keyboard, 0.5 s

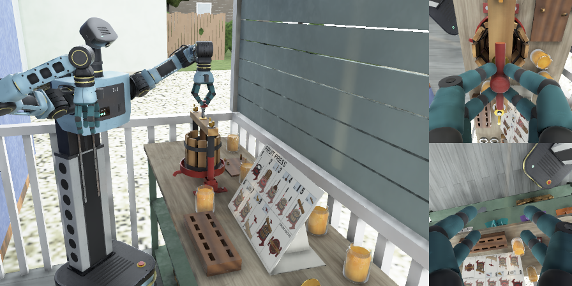R -394 352 1104, 0 100 0, -12 0 99, 57, tips 19 -37 131, 19 37 132, -19 36 131, -19 -36 131. L -41 364 1537, 0 100 0, 95 0 32, 7, tips 18 11 130, 19 -13 131, -19 -12 131, -19 11 131. Base. Camera 742, 1 34 94, 100 -2 0

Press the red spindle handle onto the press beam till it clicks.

R> a1 x1 L> z17 thumb 0 8 1 index 0 -9 1 middle 0 -8 1 ring 0 9 0
